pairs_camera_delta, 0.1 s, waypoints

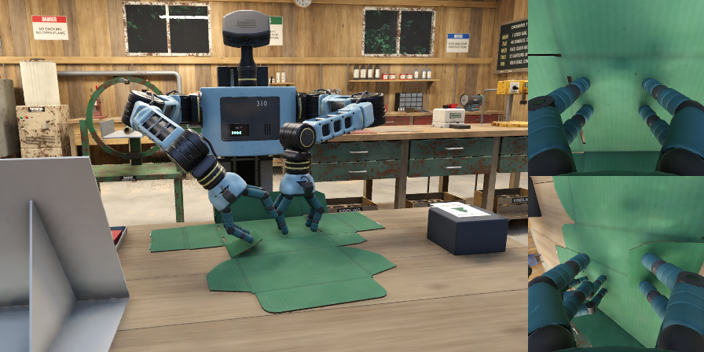R -13 103 884, 65 70 31, -72 69 -6, 57, tips 19 -37 132, 19 36 132, -19 37 132, -19 -36 131. L 83 122 1001, 1 98 19, -97 6 -23, 57, tips 19 36 131, 19 -37 131, -19 -36 131, -19 37 131. Base. Camera 334, -1 -98 -20

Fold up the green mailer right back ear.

R: position x=+8 y=+14 z=+4 rotation rx=-0.5 ry=-0.2 rz=+1.2 grip=-1 thumb thumb_x=+0 thumb_y=+0 thumb_z=+0 index index_x=+0 index_y=+0 index_z=+0 middle middle_x=+0 middle_y=+0 middle_z=+0 ring ring_x=+0 ring_y=-1 ring_z=+0 | L: position x=+1 y=+9 z=+2 rotation rx=+0.2 ry=+0.6 rz=+0.2 grip=-2 thumb thumb_x=+0 thumb_y=+0 thumb_z=+0 index index_x=+0 index_y=+2 index_z=+0 middle middle_x=+0 middle_y=+3 middle_z=+0 ring ring_x=+0 ring_y=-3 ring_z=+0 | base forward=+0 left=+0 turn_left=+0.0
